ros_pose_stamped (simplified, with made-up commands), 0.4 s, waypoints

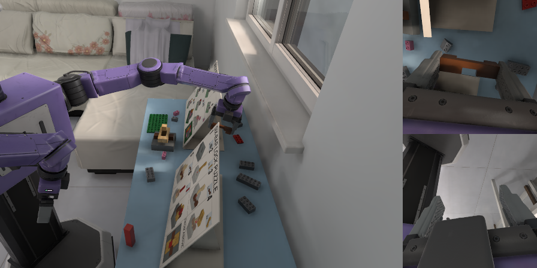R 265 -83 154, -25 -24 -94, 70 -71 0, 94. L 561 516 171, -23 9 -97, 93 33 -19, 87. Base. Camera 853 -363 822, -32 73 -60, 90 44 7
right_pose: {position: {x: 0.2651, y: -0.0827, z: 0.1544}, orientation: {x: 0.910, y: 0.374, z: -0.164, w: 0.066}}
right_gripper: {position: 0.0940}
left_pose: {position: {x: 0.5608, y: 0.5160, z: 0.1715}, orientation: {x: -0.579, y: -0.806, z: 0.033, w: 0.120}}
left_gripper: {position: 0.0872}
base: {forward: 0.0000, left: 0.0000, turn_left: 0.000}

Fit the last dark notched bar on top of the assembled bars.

right_pose: {position: {x: 0.2650, y: -0.0824, z: 0.1544}, orientation: {x: 0.910, y: 0.374, z: -0.164, w: 0.066}}
left_pose: {position: {x: 0.4147, y: 0.4636, z: 0.1701}, orientation: {x: -0.564, y: -0.820, z: 0.017, w: 0.092}}
left_gripper: {position: 0.0772}
